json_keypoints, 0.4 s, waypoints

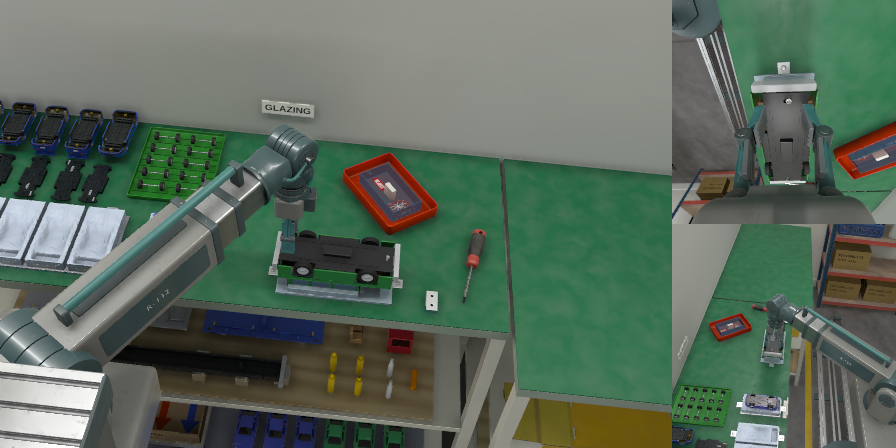R 492 -301 116, 0 0 -100, 100 0 0, 43. Base. Camera -562 -425 1337, 67 2 -74, 9 -99 5
{"arm": {"points": [492.0, -301.7, 235.9, 460.8, -301.5, 115.9, 523.4, -301.4, 116.0]}, "base": [0.0, 0.0, 0.000]}

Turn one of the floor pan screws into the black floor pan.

{"arm": {"points": [498.2, -295.6, 223.0, 477.5, -295.3, 103.0, 519.1, -295.2, 103.1]}}
